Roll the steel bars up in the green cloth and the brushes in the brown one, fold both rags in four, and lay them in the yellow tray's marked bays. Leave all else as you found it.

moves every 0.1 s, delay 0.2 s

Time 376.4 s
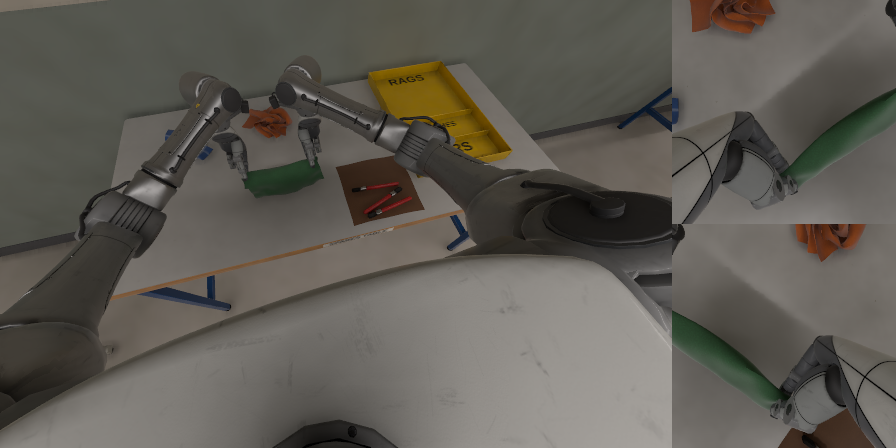C565 R481640370519564426484576562000t517540634i519554635m507549568r489547560e550595342 L430639357519564426516423438000t517461634i518446635m507452567r489453560e399596293

R503497490t506543476e507496502 L503497490t506458477e492497497
R504501488t506543476e508497501 L503501488t506458477e492498495
R504504486t506543476e509496502 L503504486t506458477e490498495
R503506486t506543477e510494503 L503505486t506458477e488496494
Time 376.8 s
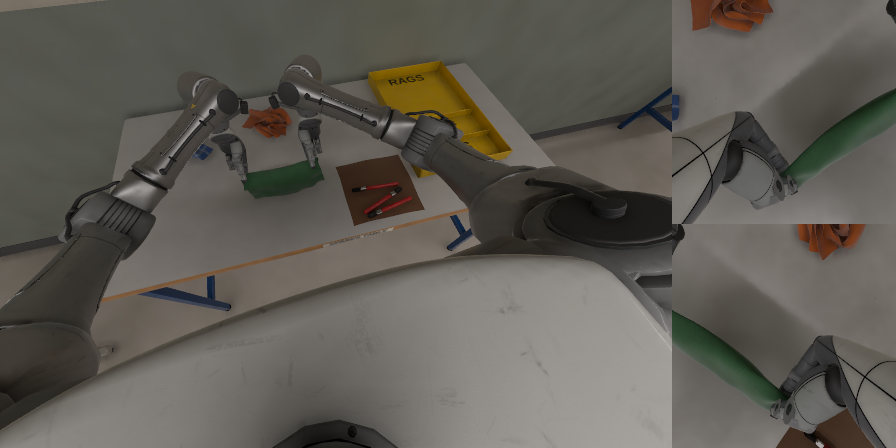C565 R482639367519565426484576563000t517540634i519554635m507549568r489547560e554593343 L431639354519565426516424438000t517461634i518446635m507452567r489453560e395595292

R503506486t506543477e510492504 L503506486t506458477e487494495
R504506486t506543476e510491504 L503506486t506458477e487493495
R504506486t506543476e510491504 L503506485t506458477e487492496
R504506486t506543476e507496502 L504507485t506458477e488491496
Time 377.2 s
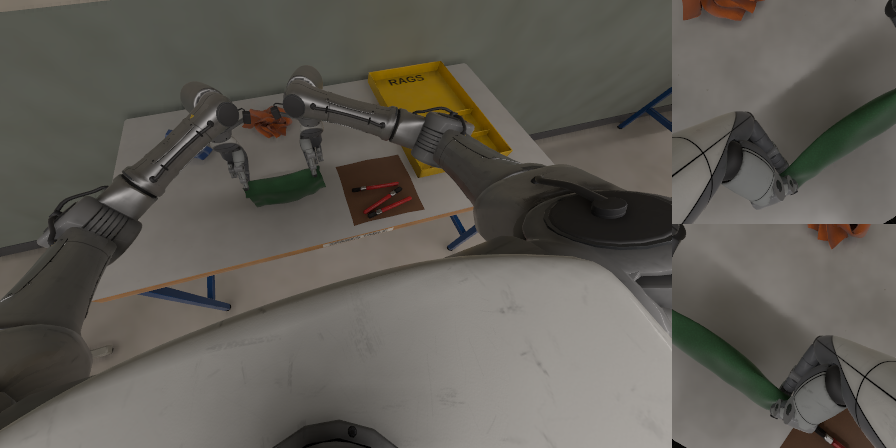C565 R483642361519564426484576562000t517540634i519554635m507549568r489547560e559591345 L432642348519565426516424438000t517461634i518446635m507452567r489453560e389593288

R504506486t506543477 L503506486t506458477e489491496
R504506486t506543477 L503506486t506458477e492496496
R504506486t506543476 L503506486t506458477
R504506486t506543476 L503506486t506458477
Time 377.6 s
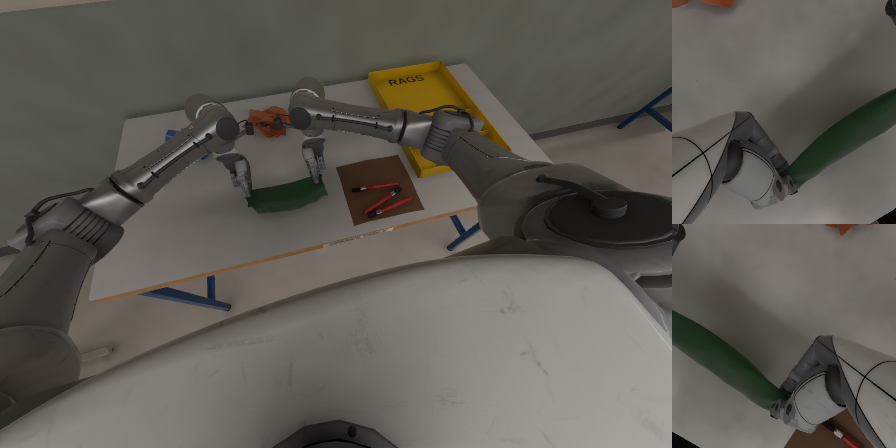C565 R484645356519565426484576563000t517540634i519554635m507549568r489547560e563591344 L433645343519564426516424438000t517461634i518446635m507452567r489453560e384590286

R504506486t506543476 L503506486t506458477
R504506486t506543477 L504506485t506458477
R504506485t506543477 L504506485t506458477
R504505485t506543476 L504505485t506458477
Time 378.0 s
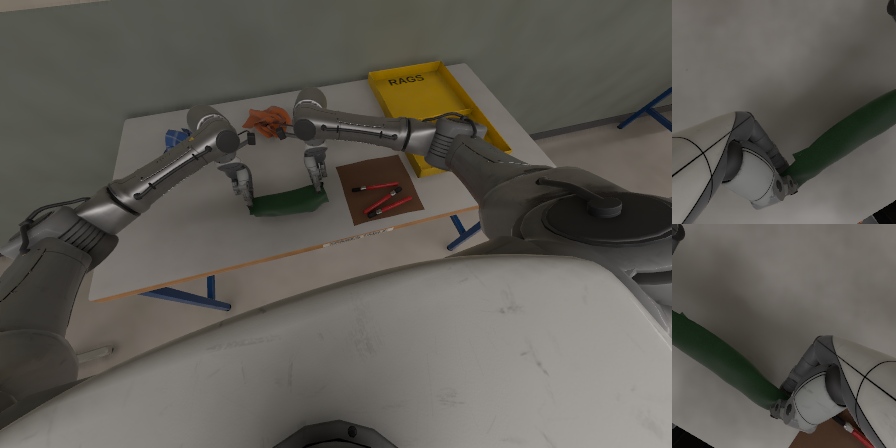C565 R486648350519565426484576563000t517540634i519554635m507549568r489547560e566594342 L435648337519565426516424438000t517460634i518446635m507452567r489453560e382593282

R504505485t506543476 L503505486t506458477
R504505485t506543476 L503505485t506458477
R504505486t506543477 L503505485t506458477
R504504486t506543477 L504504485t506458477
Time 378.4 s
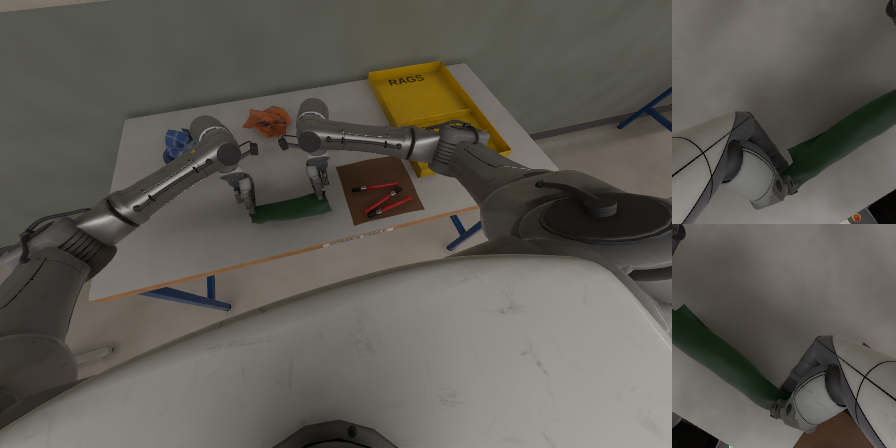C565 R487651344519565426484576563000t517540634i519554635m507549568r489547560e568597340 L436651331519565426516424438000t517460634i518446635m507452567r489453560e380596278

R504504486t506543476 L504504486t506458477
R504504487t506543476 L503504487t506458477
R503503490t506543476 L502502490t506458477
R502502492t506543477 L502502492t506458477
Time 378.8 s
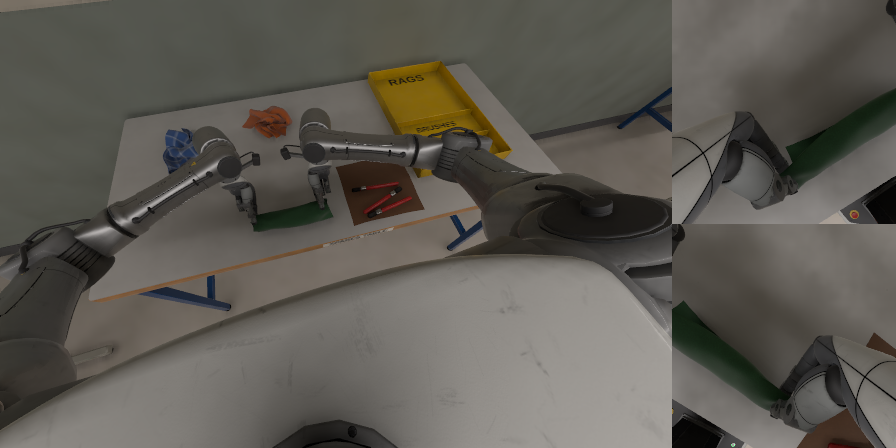C564 R489653339519565426484576563000t517540634i519554635m507549568r489547560e571599338 L438653326519565426516424438000t517460634i518446635m507452567r489453560e379598275

Rt506543477 Lt506458477
Rt506543476 Lt506458477
Rt506543476 Lt506458477
Rt506543476 Lt506458477
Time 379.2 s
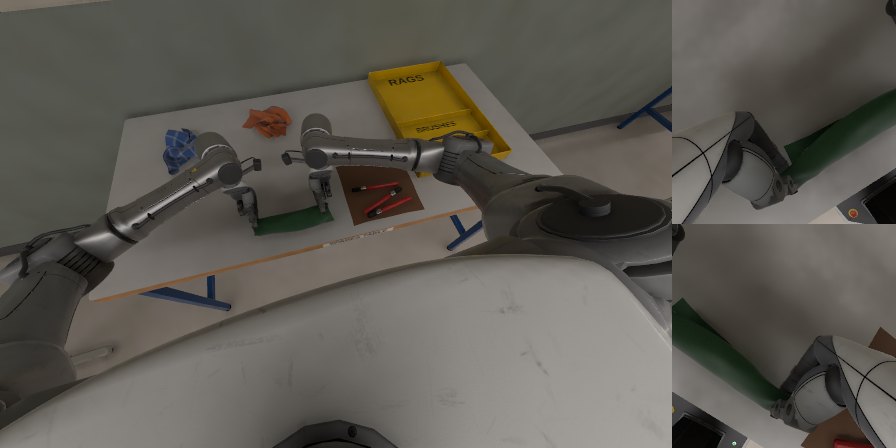C564 R489654337519564426484576562000t517540634i519554635m507549568r489547560e571600338 L438654324519564426516424438000t517460634i518446635m507452567r489453560e379599274

Rt506543477 Lt506458477
Rt506543477 Lt506458477
Rt506543477 Lt506458477i509542472
Rt506543476 Lt506458477
Rt506543476 Lt506458477
Rt506543476 Lt506458477
Rt506543477 Lt506458477
Rt506543477 Lt506458477
Rt506543477 Lt506458477
Rt506543476 Lt506458477
Rt506543476 Lt506458477
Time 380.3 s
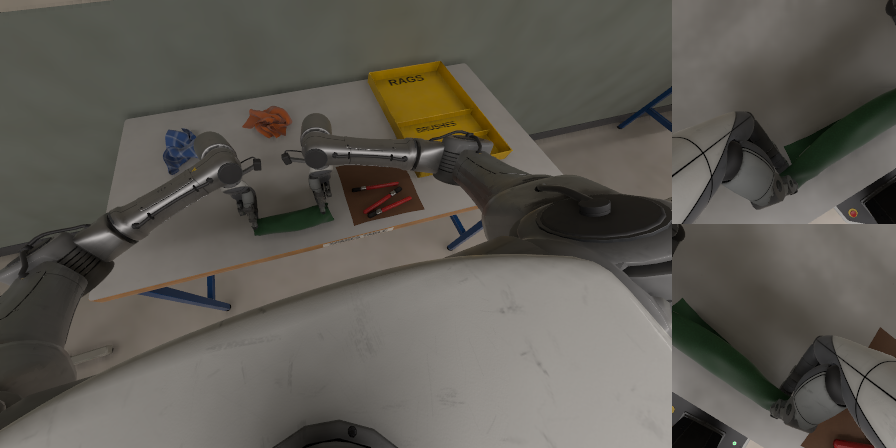C564 R489654337519564426484576562000t517539634i519554635m507549568r489547560e571600338 L438654324519564426516423438000t517460634i518446635m507452567r489453560e379599274

R501499499t506543476 Lt506458477
R501500498t506543477 L500500498t506458477
R501502498t506543477 L501502498t506458477
R500504498t506543477 L501504498t506458477
R500505498t506543476 L501505498t506458477
R500505498t506543476 L501505499t506458477
R500505500t506543477 L500505500t506458477
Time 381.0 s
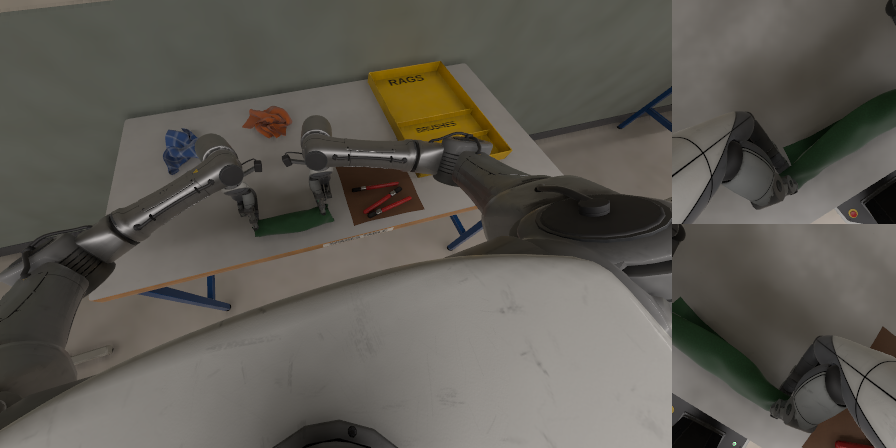C564 R489656337519564426484577562000t517540634i519554635m507549568r489547560e571601337 L438656324519564426516423438000t517460634i518446635m507452567r489453560e379599273

R500505501499500500500t506543477 L500505501499501500500t506458477
R500505502t506543477 L500505502t506458477
R499505504499500500500t506543476 L499504504499500499500t506458477
R499504504499500499500t506543476 L499503504t506458477
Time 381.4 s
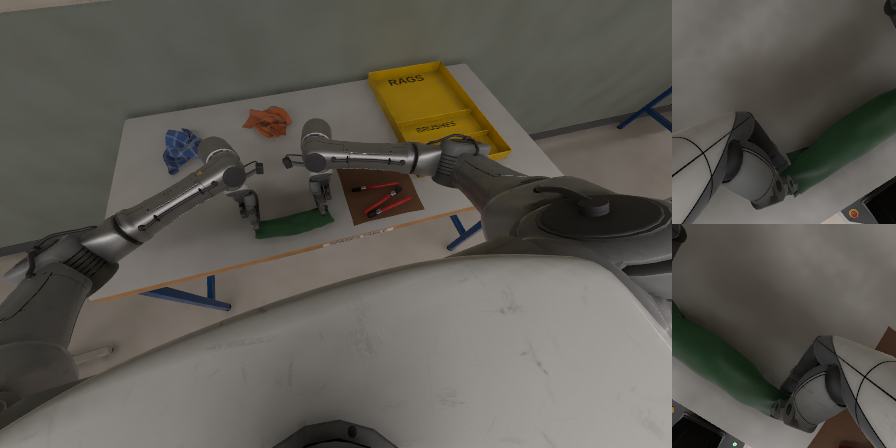C564 R489658337519564425484577562000t517540634i519554635m507549568r489547560e570601337 L438658325518563425516423439000t517460634i518446635m507452567r489453560e380600274

R499503504t506543477 L498503504499500500500t506458477
R499503504499500500500t506543477 L499503504t506458477
R499502504t506543477 L499502504t506458477
R500501503t506543476 L500501503500500500500t506458477
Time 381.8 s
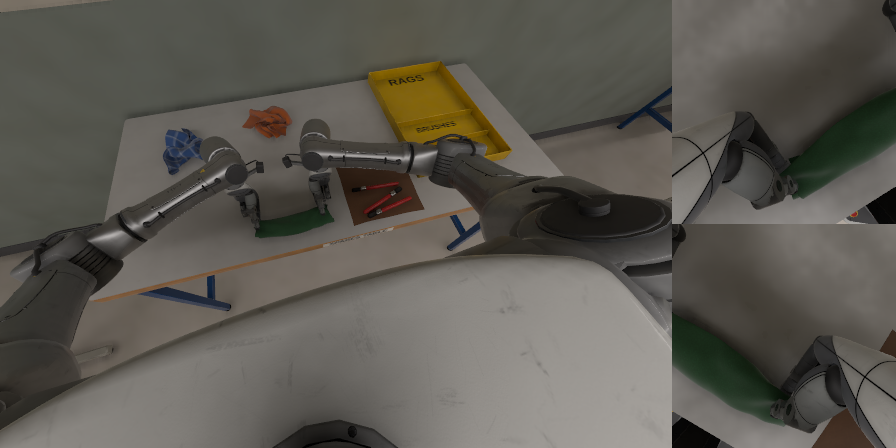C564 R488660339519562424485578560000t517540634i519554635m507549568r489547560e569602337 L437660327519562424515422440000t517460634i518446635m507452567r489453560e382600276

R500500501500500500500t506543476 Lt506458477
Rt506543477 L500499500t506458477
Rt506543477 Lt506458477
Rt506543477 Lt506458477
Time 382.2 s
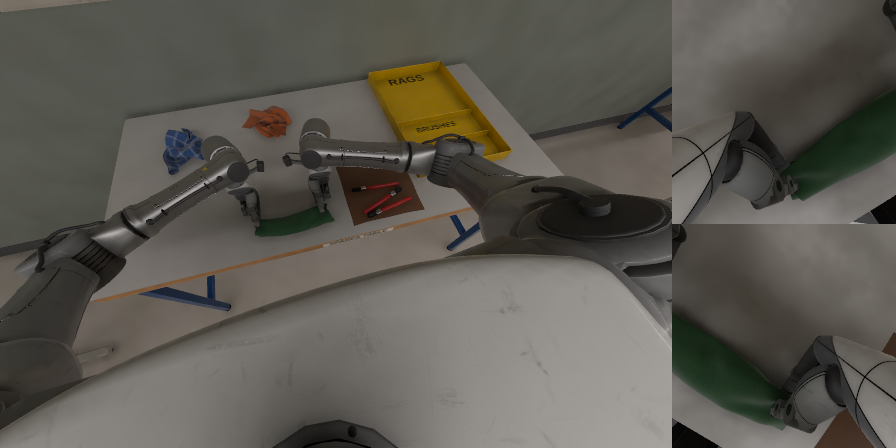C564 R488661340519562424485579560000t517540634i519554635m507549568r489547560e568602337 L437660328519562424515421440000t517460634i518446635m507452567r489453560e382600276

Rt506543476 Lt506458477
Rt506542477i509460473 Lt506459478i509541473
R501498499t503530486i505473484m500499503r500498502 L501498498t503471486i505528484m500500503r500502502
R501497498t499504497i500501498m500498508r500499505 L501497497t499496497i500499498m500501506r500501505
R501496497t497485500i497525501m500499508r500497510 L501496497t497515500i498478500m500501511r500504508
R501496497t497481500i498525500m500500507 L500496497t497519500i498475500m500501509r500503508
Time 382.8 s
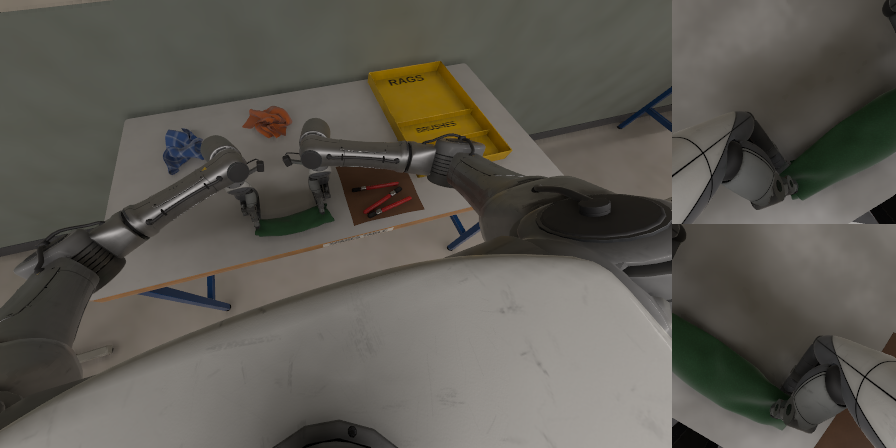C564 R488660340519562424485579560000t517540634i519555635m507548571r489546562e568601337 L437660327519562424515422440000t517460634i518445635m507452570r489454562e382600276

R501496497t497480501i498524500m500500505r500498506 L500496497t497520501i498476500r500502507
R501496497t499492500i499511500 L501496497t499508500i499490500m500500502
R501497498t500499500i499509501m500500502 L501497497t500501500i499492501m500500501
R501497498i499507501m500500501 L501498498i499493501
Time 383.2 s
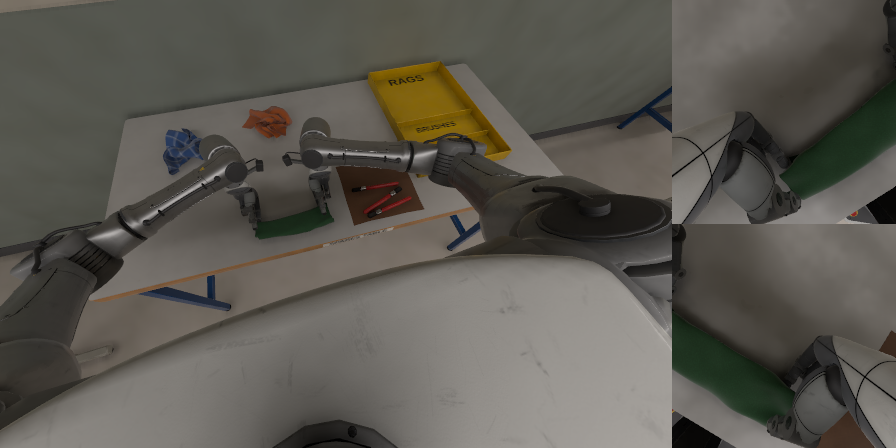C564 R488659339519562424484579560024t514521634i517576634m507547579r489543571e569601338 L437658327519562424515422440024t514479634i517425634m507453579r489457571e381600276

R501497498i499507501m500500501 L500498498i499494501
R501497497 L501497497i499494501
R501497497 L501496497
R501497497i499503500 L501497497
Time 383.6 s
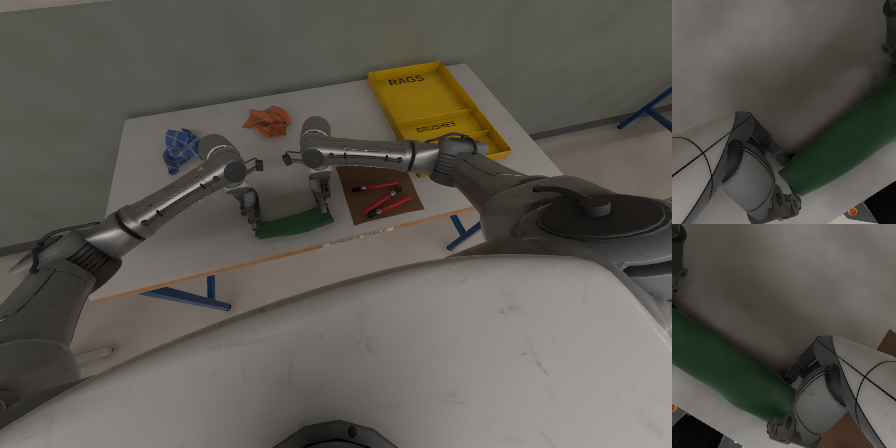C564 R488657339519562424485579560025t514523634i516580635m507547580r489543571e569601337 L438657326519562424515422440025t514478634i516420635m507453580r489457572e381600275

R500497498 L500498498
Ri499500500 L500498498i499500500
Ri500496500 Li500501500
Ri501496500 Li500503500
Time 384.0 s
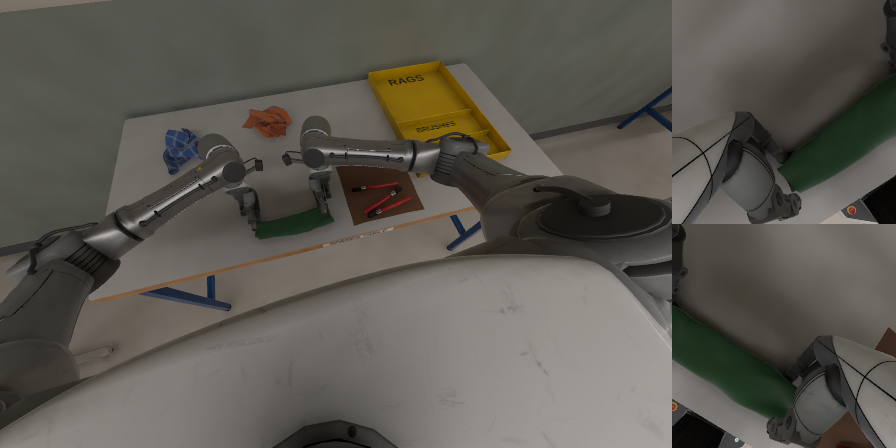C564 R489657338519562424485579560026t514523634i515583635m507547580r489543571e570601337 L438657325519562424515422440026t514478634i516417636m507453580r489457572e380599275

Ri501496500 Li501504500
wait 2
R502499499 L499499499
R504499500 L496499499
R507498501 L493498498
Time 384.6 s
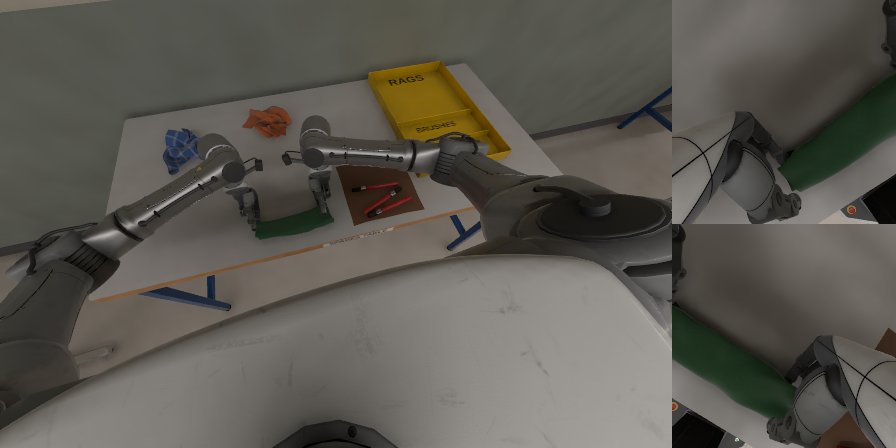C564 R489657338519562424485579560024t514523634i516579636m507547580r489543571e570601337 L438657325519562424515422440024t514478634i516421636m507453580r489457572e380599275

R510498503 L491498498
R511498503 L490498498
R511497503 L489497498
R511496503502500500500 L489496497502500500500
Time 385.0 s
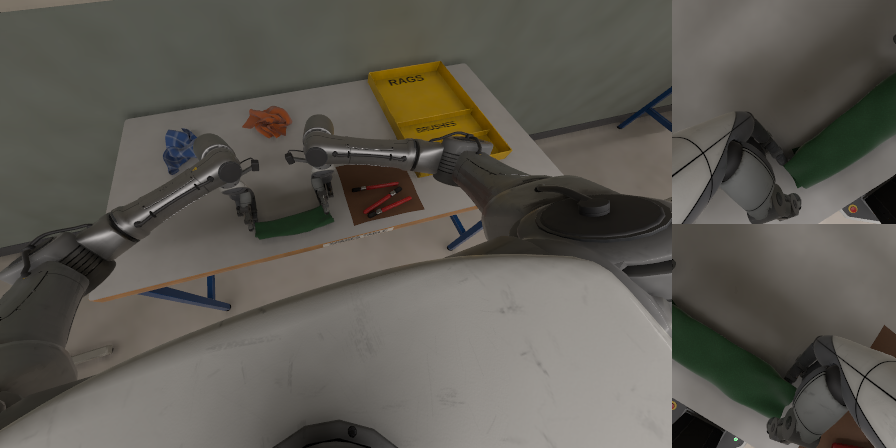C564 R492656339519562424485579560024t514523634i516579636m507547580r489543571e573600337 L435656325519562424515422440024t514478634i516421636m507453580r489457572e378598273

R511495502504500501500 L490495496504500501500
R509493499507500502500 L492492495507500502500
R508491498510500503500 L494490494510500503500
R507489497513500503500 L496489493513500503500
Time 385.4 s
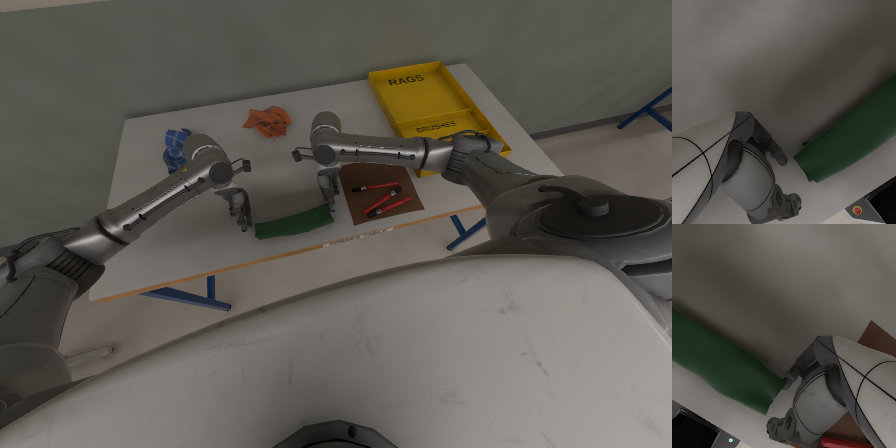C565 R496655340518565426484576563024t514523634i516579636m507547580r489543571e578599336 L430655324518565426516424437024t514478634i516421636m507453580r489457572e374597269

R507488496514500503500 L496489493514500503500
R507489495514500503500 L496489493514500503500
R507489495514500503500 L497489493514500503500
R505489495513500504500 L497489493513500503500
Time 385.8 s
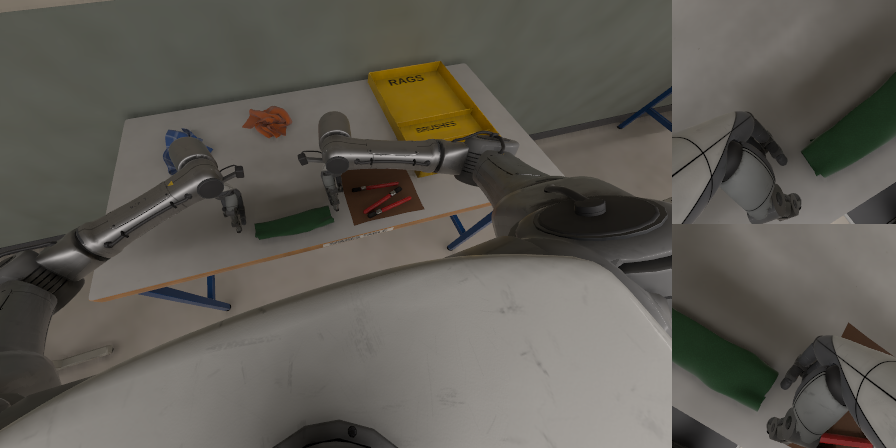C564 R499651340515579440481562576024t514523634i516579636m507547580r489543571e585598335 L428651322515579440519438424024t514478634i516421636m507453580r489457572e368596262

R505490496512500503500 L497490494512500503500
R504493496509500502500 L498493495509500503500
R503495498506500501500 L499496496506500502500
R502498499503500501500 L500498498
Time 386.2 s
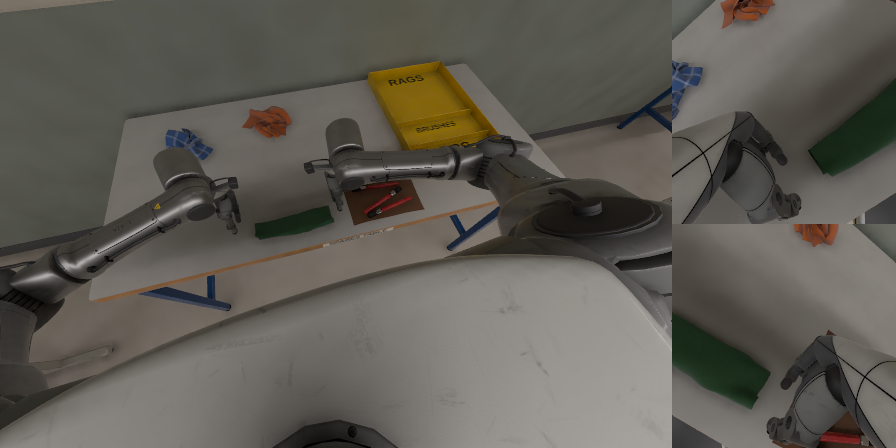C564 R501647340511589456478546586024t514523634i516579636m507547580r489543571e590598333 L426647321511589456522455414024t514478634i516421636m507453580r489457572e365596255

L500499499
hold
hold
R500498500502500500500 L500498500502500500500
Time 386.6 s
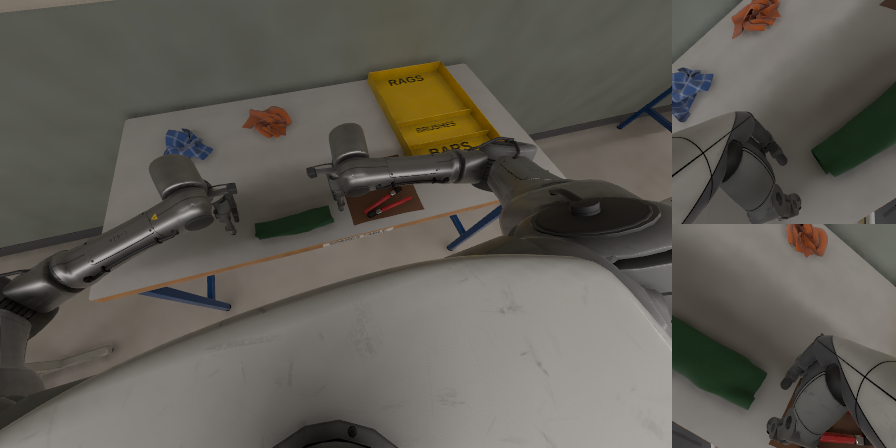C564 R501647340510591459478542588024t514523634i516579636m507547580r489543571e591598332 L426647320510591459522458412024t514478634i516421636m507453580r489457572e365596254

R500496501504500501500 L500496501504500501500
R500494502507500502500e502497501 L499494502507500502500
R501493503510500502500 L498493503510500503500
R501491504512500503500 L498492503512500503500
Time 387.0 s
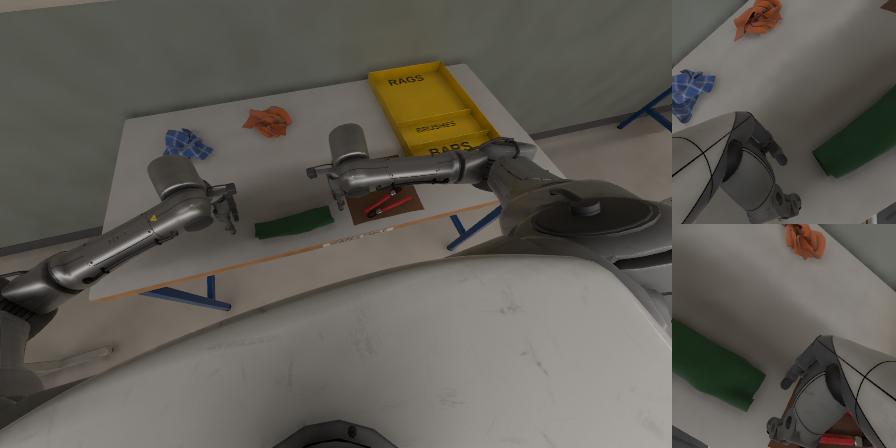C564 R501646340509592463477538590024t514523634i516579636m507547580r489543571e592597332 L426646321509592463522461410024t514478634i516421636m507453580r489457572e364596252

R500491504513500504500 L498491504513500503500
R500491505513500504500 L498491504513500503500e497501490
R500491505513500503500 L498491504513500503500e498501490
R500492505513500503500 L498492504513500503500e499503490
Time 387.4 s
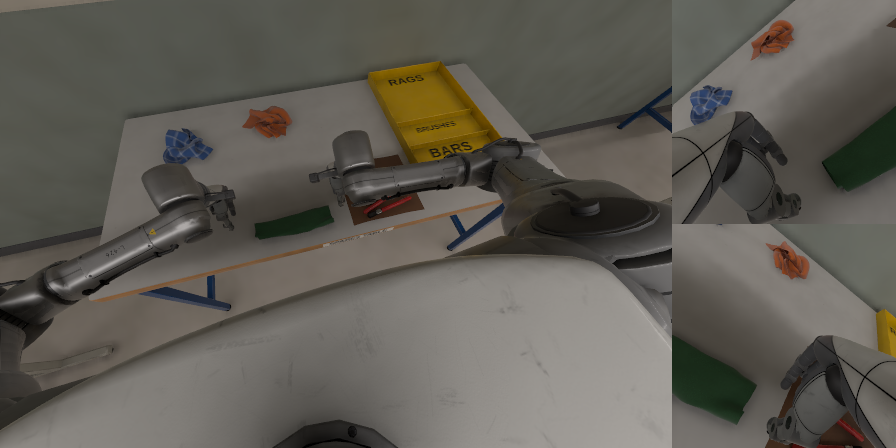C564 R501643343505598479476521595024t514523634i516579636m507547580r489543571e594598331 L424643324505598479524479405024t514478634i516421636m507453580r489457572e363597248

R500493504512500503500 L498493503512500503500
R501495503509500502500 L498494502509500502500
R501496502505500501500 L499496501506500502500
hold
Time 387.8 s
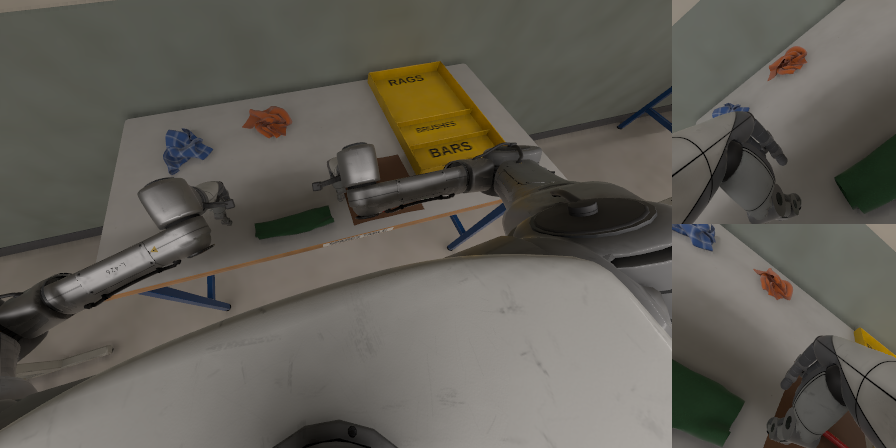C564 R500639346501600497475503597024t514523634i516579636m507547580r489543571e595599329 L423640327501600497524496403024t514478634i516421636m507453580r489457572e363598244

R500499499501500500500 L501499500
hold
hold
hold
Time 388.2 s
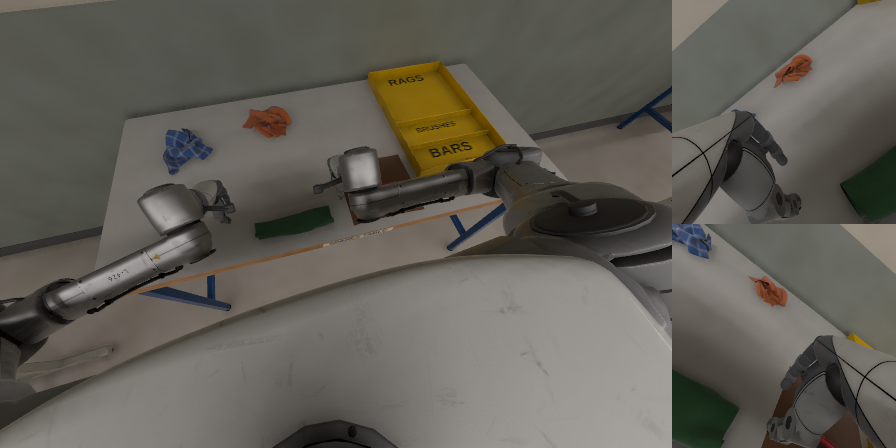C564 R500639347500600500475500597024t514523634i516579636m507547580r489543571e595599329 L423639327500600500524500403024t514478634i516421636m507453580r489457572e363599244

B500494500
B499483500
B499471500
B499460500
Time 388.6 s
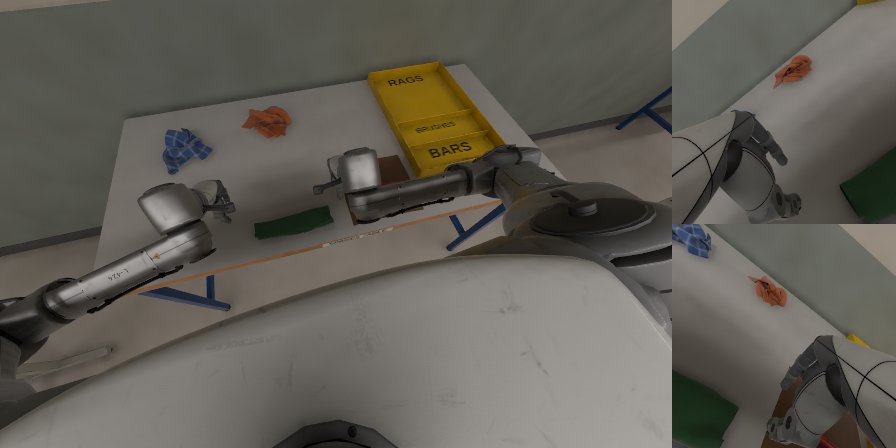C564 R501639347501600500475500597024t514523634i516579636m507547580r489543571e597599329 L424639328500600500524500403024t514478634i516421636m507453580r489457572e365599244

B498450500
B498442500
B498436499
B498433499
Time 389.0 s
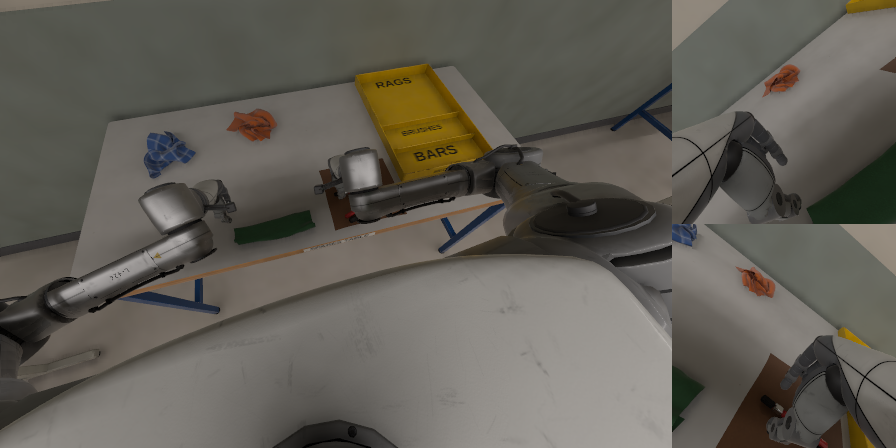C564 R501639347500600500475500597024t514523634i516579636m507547580r489543571e595599329 L423639327500600500524500403024t514478634i516421636m507453580r489457572e363599244

B497433500
B498434500
B498438500
B498444500
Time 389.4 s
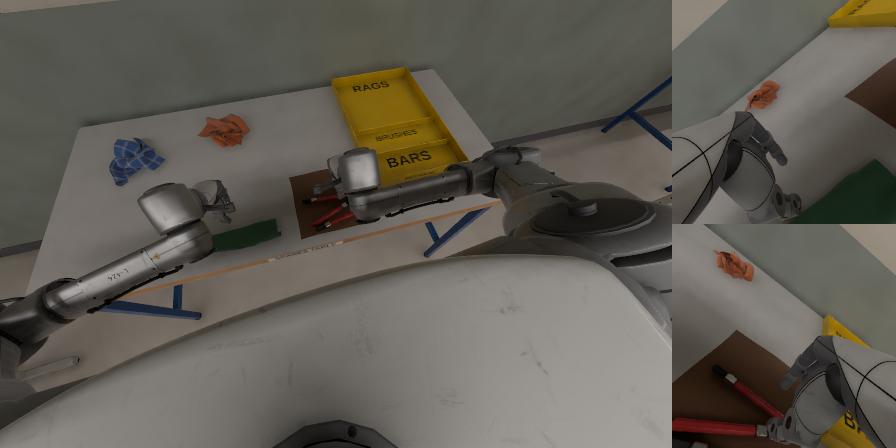C564 R500639347500600500475500597024t514523634i516579636m507547580r489543571e594599329 L423639327500600500524500403024t514478634i516421636m507453580r489457572e362599244

L499500499 B498453500
B499462499
B499474499
B500486500
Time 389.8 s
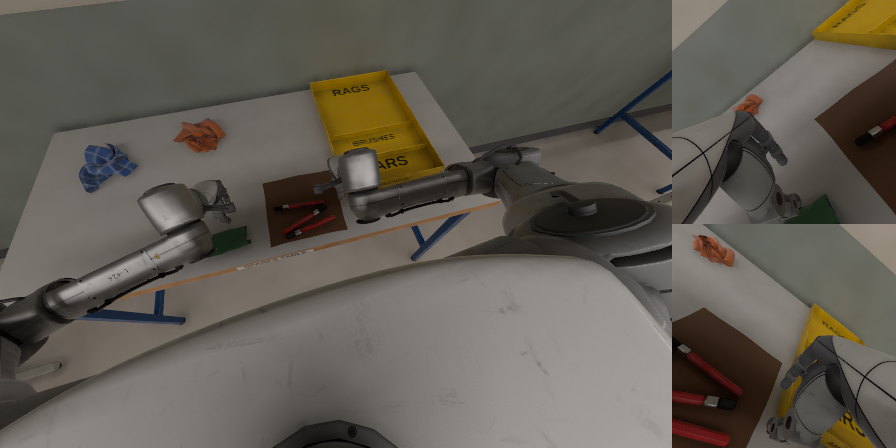C564 R500639347500600500475500597024t514523634i516579636m507547580r489543571e593599329 L422639327499600500524500403024t514478634i516421636m507453580r489457572e362599243

hold
hold
hold
hold
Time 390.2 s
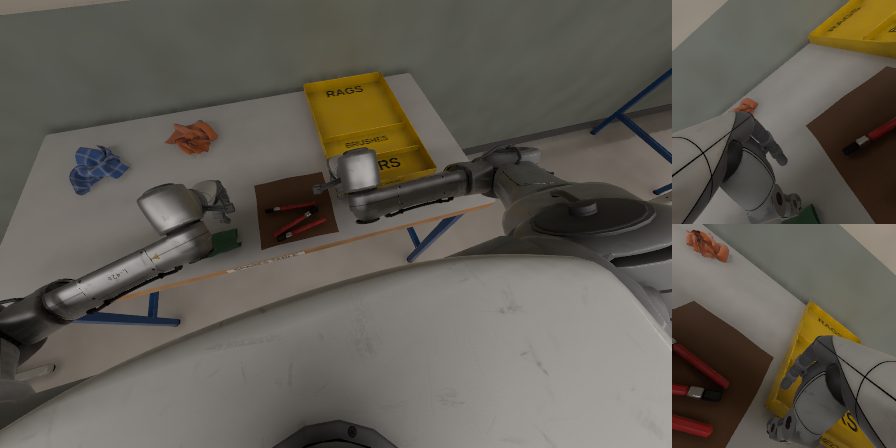C564 R500639347500600500475500597024t514523634i516579636m507547580r489543571e594599329 L423639327500600500524500403024t514478634i516421636m507453580r489457572e363599243

hold
hold
hold
hold
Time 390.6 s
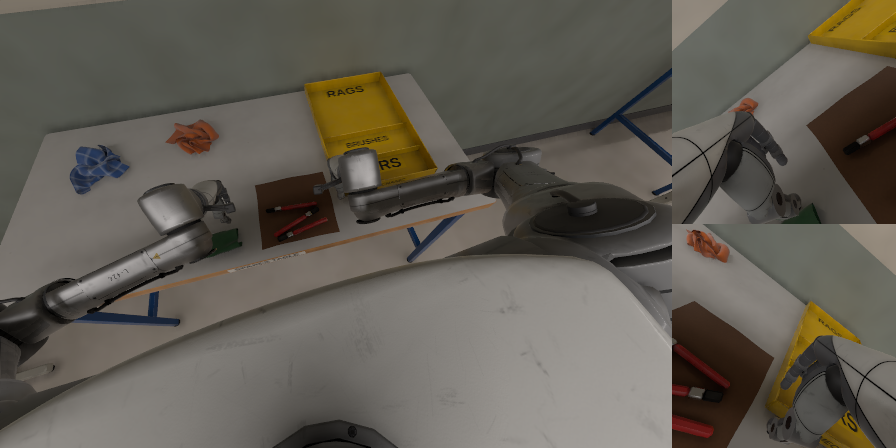C564 R500639347500600500475500597024t514523634i516579636m507547580r489543571e594599329 L423639327500600500524500403024t514478634i516421636m507453580r489457572e363599244

hold
Rt499496501i501506501m499500506
Rt497486502i502516502m499507526
Rt496475501i505525501m497533548
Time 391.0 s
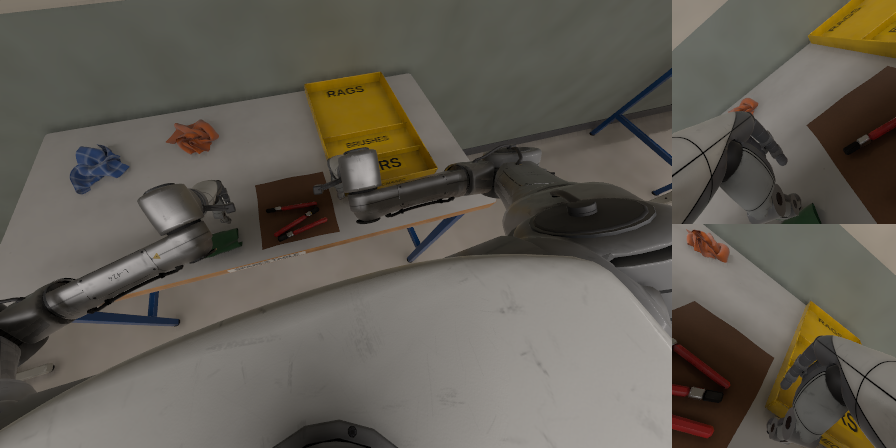C564 R500639347500600500475500597025t514522634i517580636m507547581r489543571e595599329 L423639327500600500524500403024t514478634i516421636m507453580r489457572e363599244

Rt496473498i505523499m502560547
Rt497481497i503512498m505556529
Ri504508498m500534506
Rm500515500
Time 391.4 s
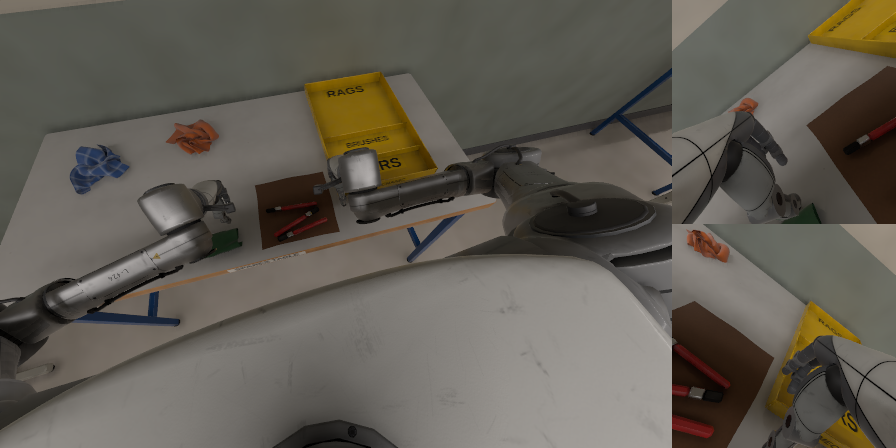C564 R500639347500600500475500597093t509494634i523608636m507598635r489543571e595599329 L423639327500600500524500403024t514478634i516421636m507453580r489457572e363599244

Ri501503499
hold
Rm500501500
Lt499504501i501494501m499500506
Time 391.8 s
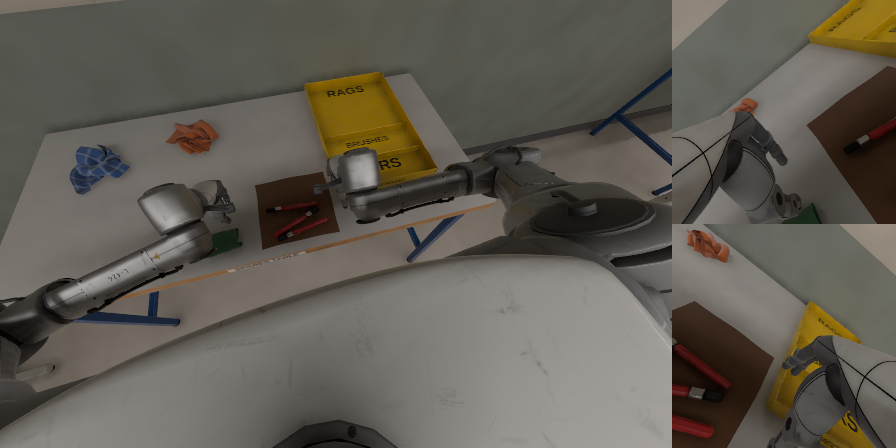C564 R500639347500600500475500597104t509490633i526612635m507613635r489543571e595599329 L423639327500600500524500403024t514478634i516421636m507453580r489457572e363599244

Lt497514502i502485502m499496524
Lt496525501i505475501m498472547
Lt496527499i507476499m499448547
Lt497519497i507482497m501440530
Lm502464509
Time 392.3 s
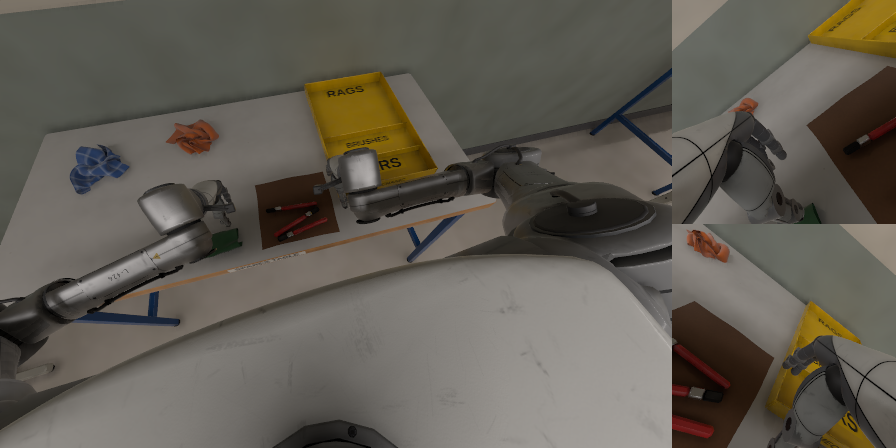C564 R500639347500600500475500597104t509490633i526612635m507613635r489543571e595599329 L423639327500600500524500403059t511496636i520401638m505441617r489457572e363599244

Lm502481501
hold
R499499499
R496501497
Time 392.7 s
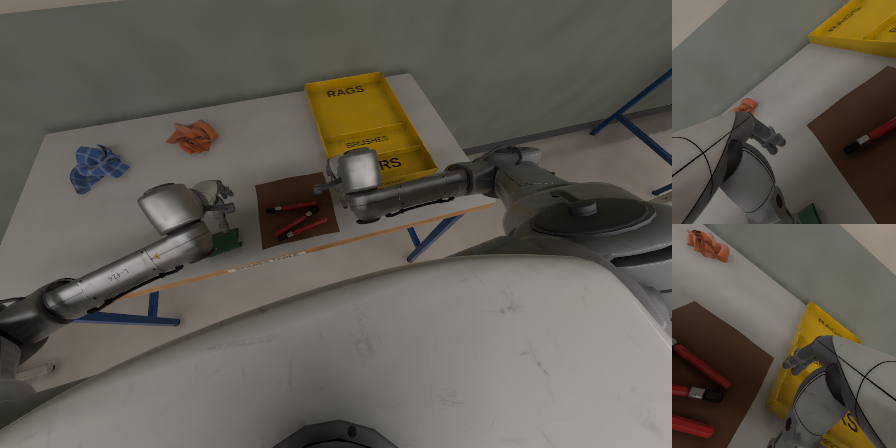C564 R500639347500600500475500597104t509490633i526612635m507613635r489543571e595599329 L423639327500600500524500403104t509510633i525389635m507390636r489457572e363599244

R490502495
R483504491500500501500
R477506489
R473508488501500501500
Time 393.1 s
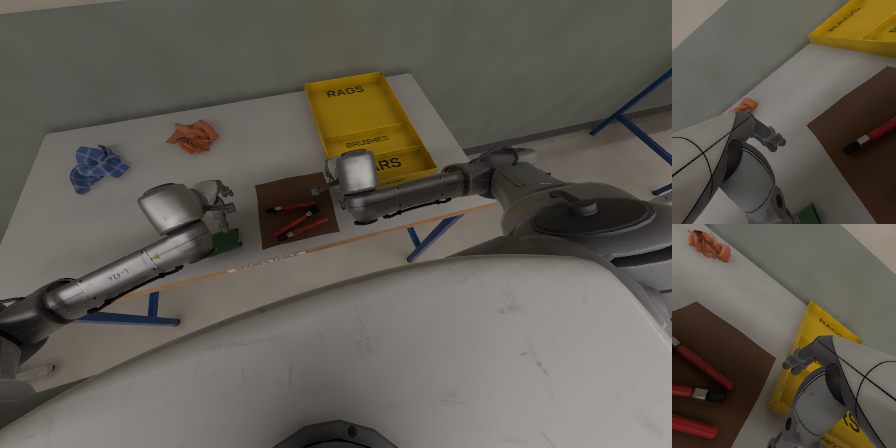C564 R497640346500600500475500597104t509490633i526612635m507613635r489543571e590602329 L423639327500600500524500403104t509510633i525389635m507388636r489457572e363599244

R471508487501500502500e470514501
R471508487e470512501
R472508487e471512500
R474508488500500502500e473511498
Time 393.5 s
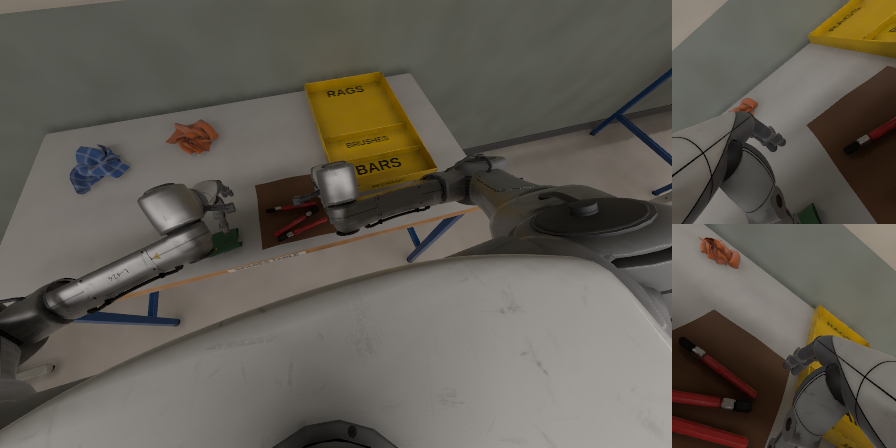C564 R486643341498600501475499597104t509490633i526612635m507613635r489543571e578608329 L423639327500600500524500403104t509510633i525389635m507388636r489457572e363599244

R477509489
R483511492
R487512494
R490513496
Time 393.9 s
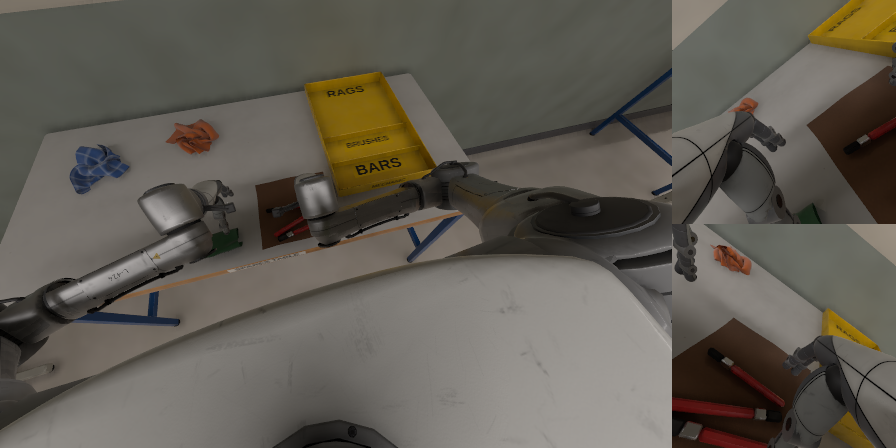C564 R475647336497600501475499597104t509490633i526612635m507613635r489543571e568613328 L423639327500600500524500403104t509510633i525389635m507388636r489457572e363599244

R492513497
R493512497
R494511497
R496508498
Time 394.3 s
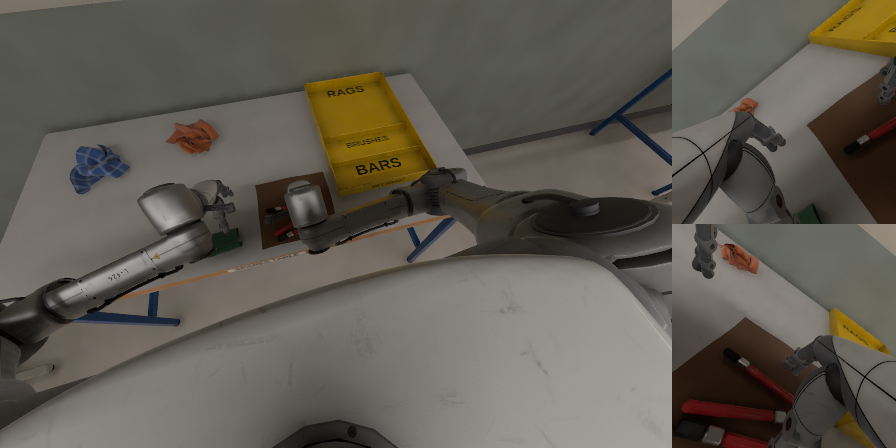C564 R471653335497600500476499597104t509490633i526612635m507613635r489543571e565616326 L423639327500600500524500403104t509510633i525389635m507388636r489457572e363599244

R497505498
R499502499
hold
hold
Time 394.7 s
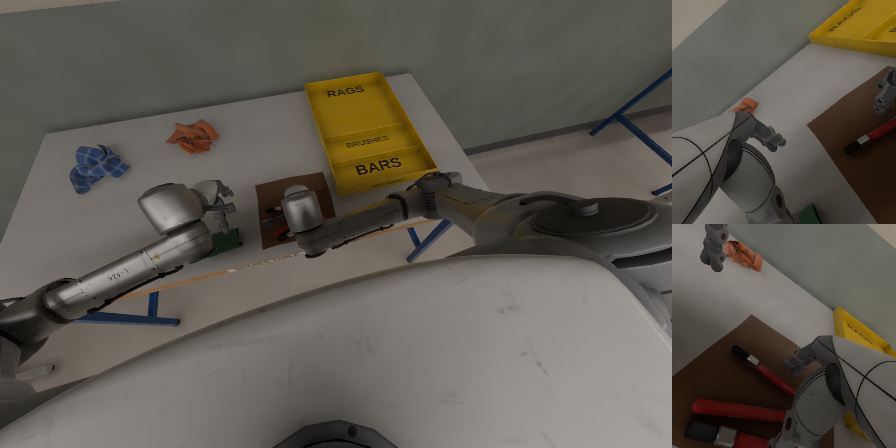C564 R469656334496600501475499597104t509490633i526612635m507613635r489543571e563617325 L423639327500600500524500403104t509510633i525389635m507388636r489457572e363599244

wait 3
R502499499
Re501497503
hold
R501499500
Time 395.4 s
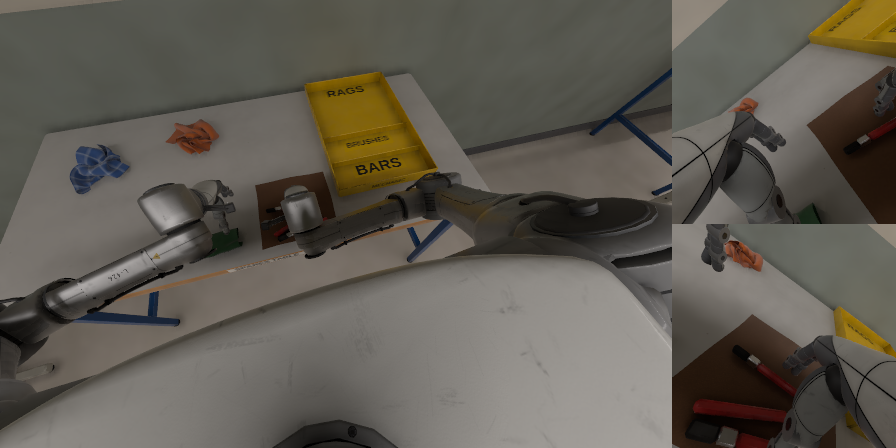C564 R469657334496600501475499597104t509490633i526612635m507613635r489543571e564616325 L423639327500600500524500403104t509510633i525389635m507388636r489457572e363599244

hold
hold
R500501499
R500503499
R501506499
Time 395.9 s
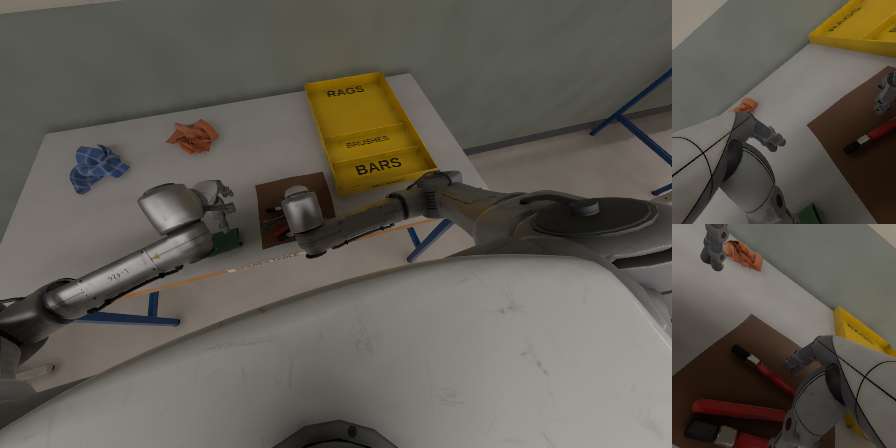C564 R469657335496600501475499597104t509490633i526612635m507613635r489543571e564616325 L423639327500600500524500403104t509510633i525389635m507388636r489457572e363599244

R501507499500500499500
R500507499
R500507499500500499500
R501506500
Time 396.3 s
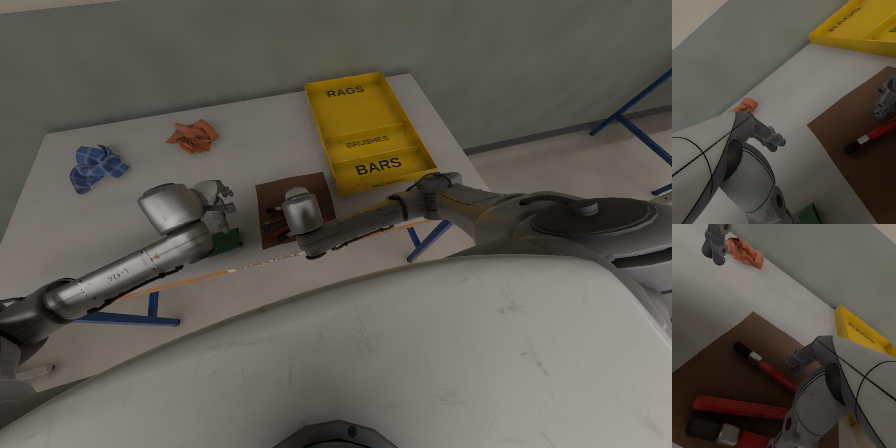C564 R469659334497600500475499597104t509490633i526612635m507613635r489543571e563617325 L423639327500600500524500403104t509510633i525389635m507388636r489457572e363599244

R501504500
hold
hold
Rt500502501i500499501m500499500
